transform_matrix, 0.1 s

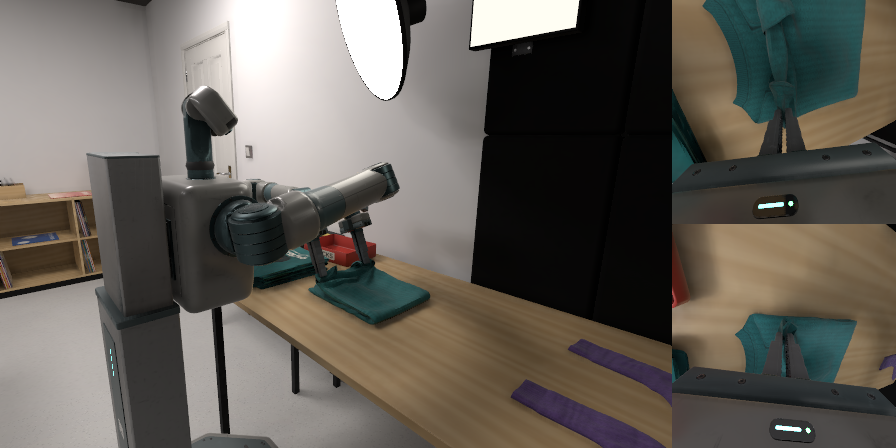R 638 14 75, -1 -41 -91, 0 -91 41, 7. L 438 15 75, 0 -41 -91, 0 -91 41, 7. Base. Camera -298 -913 512, 64 74 -22, 76 -65 0
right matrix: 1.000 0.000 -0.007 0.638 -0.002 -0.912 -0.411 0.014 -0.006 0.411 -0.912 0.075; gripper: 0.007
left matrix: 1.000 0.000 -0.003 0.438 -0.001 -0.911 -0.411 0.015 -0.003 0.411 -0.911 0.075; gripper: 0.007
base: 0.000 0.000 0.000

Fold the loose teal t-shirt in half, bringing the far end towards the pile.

right matrix: 1.000 -0.003 0.001 0.637 -0.002 -0.864 -0.503 0.031 0.002 0.503 -0.864 0.043; gripper: 0.005
left matrix: 1.000 -0.002 0.000 0.437 -0.002 -0.862 -0.507 0.032 0.001 0.507 -0.862 0.043; gripper: 0.004
